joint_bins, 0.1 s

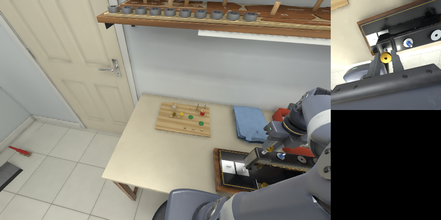R joints 32 6 104 0 71 -34, 326 -166 297, -1 0 -100, 4 -100 0, 26. Torso joints 542. Base. Camera 16 169 766, 66 13 -74, 20 -98 0

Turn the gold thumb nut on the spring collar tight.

127 126 130 128 128 129 60 128 128 128 128
